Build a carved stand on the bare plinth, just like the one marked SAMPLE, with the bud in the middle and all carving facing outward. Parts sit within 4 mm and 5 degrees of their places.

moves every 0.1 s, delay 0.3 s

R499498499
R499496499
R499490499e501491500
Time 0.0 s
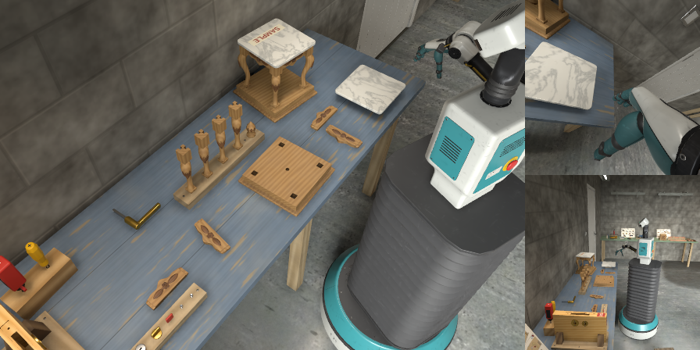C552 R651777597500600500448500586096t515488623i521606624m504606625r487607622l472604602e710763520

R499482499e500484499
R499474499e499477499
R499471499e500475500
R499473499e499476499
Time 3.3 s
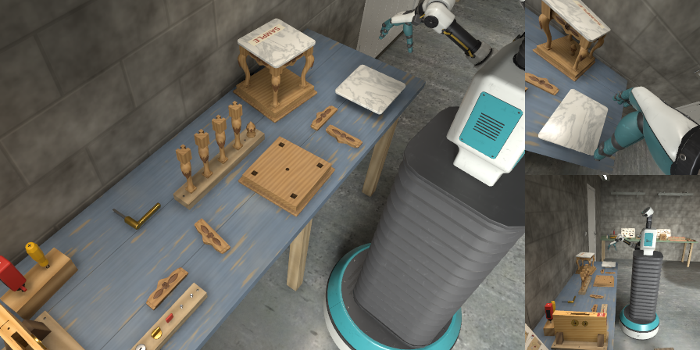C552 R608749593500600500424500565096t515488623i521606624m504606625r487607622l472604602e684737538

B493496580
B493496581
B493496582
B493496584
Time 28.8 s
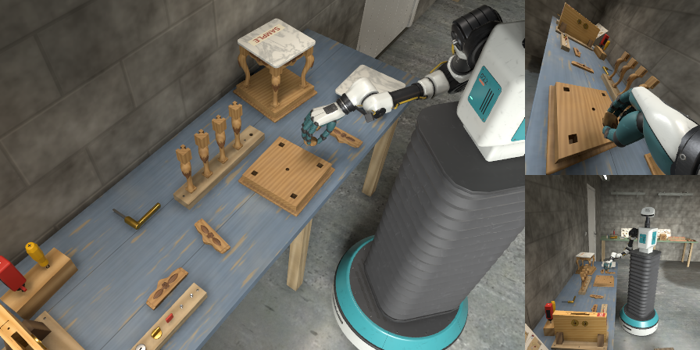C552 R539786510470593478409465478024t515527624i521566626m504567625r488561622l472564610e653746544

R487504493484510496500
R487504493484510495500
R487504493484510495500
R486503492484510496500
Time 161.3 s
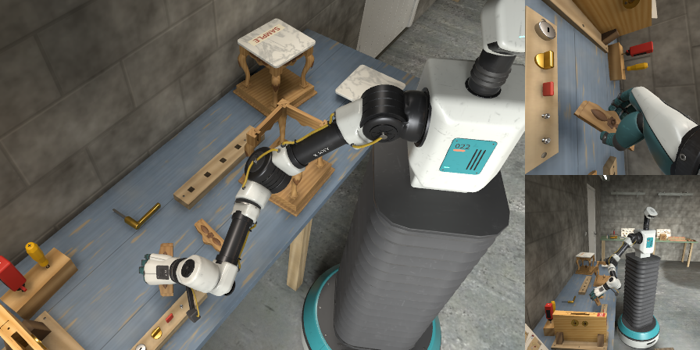C552 R432786392487579560401496483042t516517624i521574625m504574625r488570621l472588610e504731436

R504483498516488499500
R504483498516489499500
R504482498517489498500
R504482498517488498500
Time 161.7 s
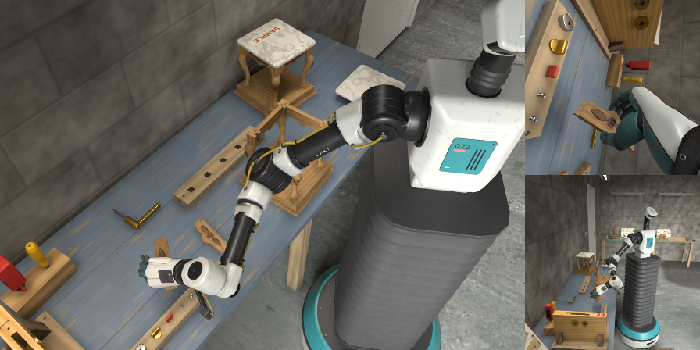C552 R433779392476565572406504466042t516517624i521574625m504574625r488570621l472588610e505732435

R505481498517489499500
R505481498518490499500
R505480497518490499500t499533490
R505479497518490499500
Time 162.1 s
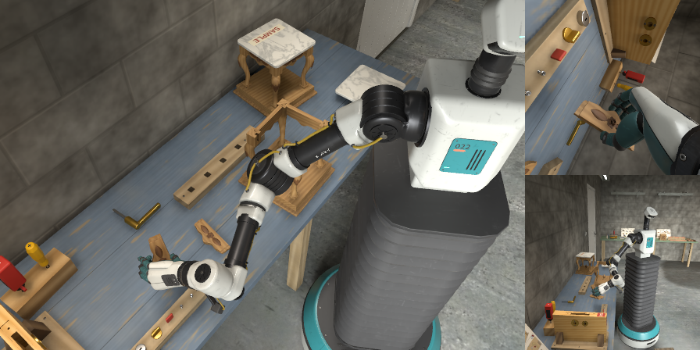C552 R433772391465547581413515453042t516517624i521574625m504574625r488570621l472588610e505733435

R506479498518491499500
R507478498518491499500
R507478497518492499500
R511480497518491499500
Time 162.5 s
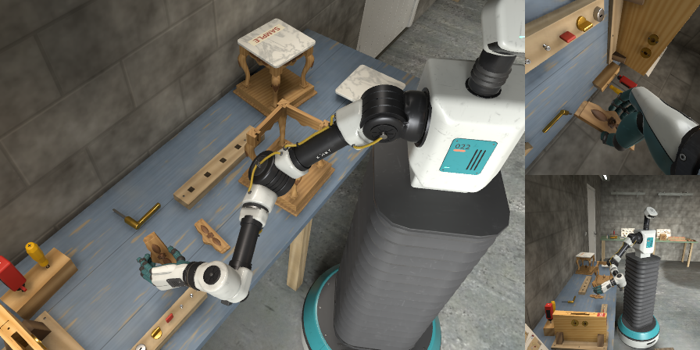C552 R435763390454526585420529447042t515517624i521574625m504574625r488570621l472588610e506734435

R517484498518490499500
R523487499517488498500
R528490499515486498500
R532491500514486498500
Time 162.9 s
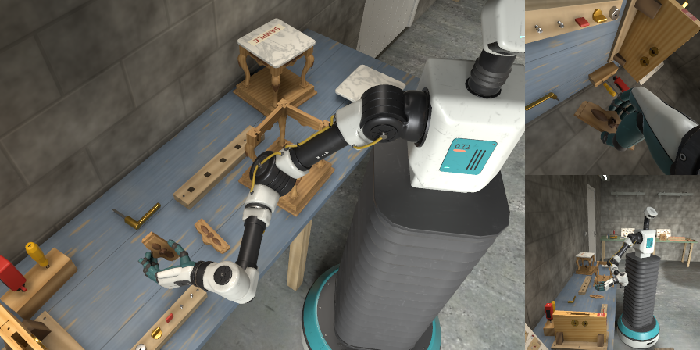C552 R439755389442505582428544446042t515517624i521574625m504575625r488570621l472588610e507735437

R534491502513486497500
R535489504514486497500
R536488506514486498500
R537486508515486498500
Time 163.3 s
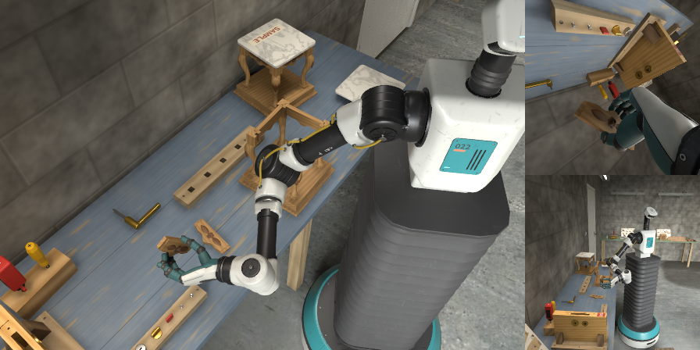C552 R450751389427492568441557443042t515517624i521574625m504575625r488570621l472588610e510736445

R538484510514487498500
R538480512514487498500
R538478515514487498500
R530481513511490499500
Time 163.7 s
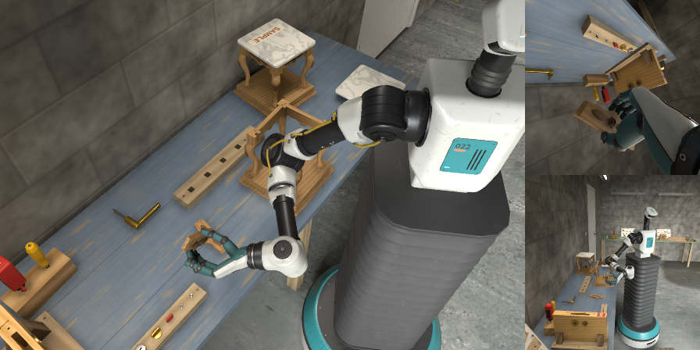C552 R464746392415483549454570446042t515517624i521574625m504575625r488570621l472588610e515736456

R515490506506495500500
hold
R500499497
hold
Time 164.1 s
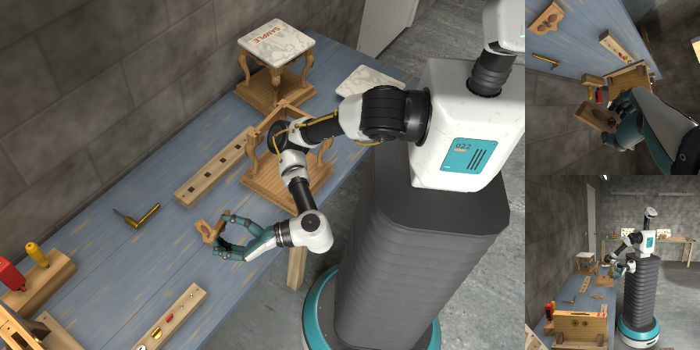C552 R476739397408478533463579451042t515517624i521574625m504575625r488570621l472588610e518734465

R503498499
R511493503503497500500t501533491r500496499
R517488507506495499500
R514490506505496499500
